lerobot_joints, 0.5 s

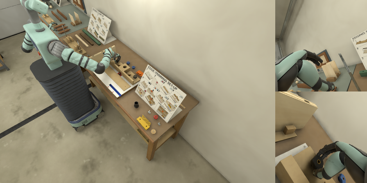R joints 40 52 -55 96 51 -61 63, 514 -221 67, 0 0 -100, 98 20 0, 32, tips 7 18 104, 22 61 105, 6 64 106. L joints -34 22 42 106 112 -16 -43, 253 619 172, 78 14 -61, -46 -54 -71, 60, tips 12 -3 104, 18 -76 105, 4 -76 105. Torso joints 327. Base. Camera -138 -1324 1182, 39 46 -80, 76 -65 0
{"right_j1.pos": 40.2, "right_j2.pos": 52.1, "right_j3.pos": -54.8, "right_j4.pos": 96.2, "right_j5.pos": 50.9, "right_j6.pos": -60.6, "right_j7.pos": 63.2, "right_grip.pos": 40, "right_thumb_x.pos": 6.8, "right_thumb_y.pos": 17.8, "right_thumb_z.pos": 104.1, "right_index_x.pos": 22.2, "right_index_y.pos": 61.5, "right_index_z.pos": 105.5, "right_middle_x.pos": 5.8, "right_middle_y.pos": 63.5, "right_middle_z.pos": 105.8, "left_j1.pos": -33.6, "left_j2.pos": 21.5, "left_j3.pos": 42.3, "left_j4.pos": 106.5, "left_j5.pos": 111.8, "left_j6.pos": -16.4, "left_j7.pos": -42.8, "left_grip.pos": 75, "left_thumb_x.pos": 12.4, "left_thumb_y.pos": -3.0, "left_thumb_z.pos": 104.1, "left_index_x.pos": 18.0, "left_index_y.pos": -75.7, "left_index_z.pos": 105.3, "left_middle_x.pos": 3.5, "left_middle_y.pos": -76.0, "left_middle_z.pos": 105.4, "t1.pos": 326.6, "forward.pos": 0.0, "left.pos": 0.0, "turn_left.pos": 0.0}

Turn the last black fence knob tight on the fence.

{"right_j1.pos": 40.2, "right_j2.pos": 51.9, "right_j3.pos": -54.8, "right_j4.pos": 96.2, "right_j5.pos": 50.6, "right_j6.pos": -61.0, "right_j7.pos": 63.7, "right_grip.pos": 60, "right_thumb_x.pos": 11.0, "right_thumb_y.pos": 8.7, "right_thumb_z.pos": 104.3, "right_index_x.pos": 20.3, "right_index_y.pos": 70.8, "right_index_z.pos": 105.2, "right_middle_x.pos": 5.7, "right_middle_y.pos": 69.4, "right_middle_z.pos": 105.5, "left_j1.pos": -33.6, "left_j2.pos": 21.5, "left_j3.pos": 42.3, "left_j4.pos": 106.4, "left_j5.pos": 111.8, "left_j6.pos": -16.5, "left_j7.pos": -42.9, "left_grip.pos": 75, "left_thumb_x.pos": 12.5, "left_thumb_y.pos": -2.5, "left_thumb_z.pos": 103.9, "left_index_x.pos": 18.0, "left_index_y.pos": -76.0, "left_index_z.pos": 105.5, "left_middle_x.pos": 3.5, "left_middle_y.pos": -76.7, "left_middle_z.pos": 105.4, "t1.pos": 326.6, "forward.pos": 0.0, "left.pos": 0.1, "turn_left.pos": 0.0}
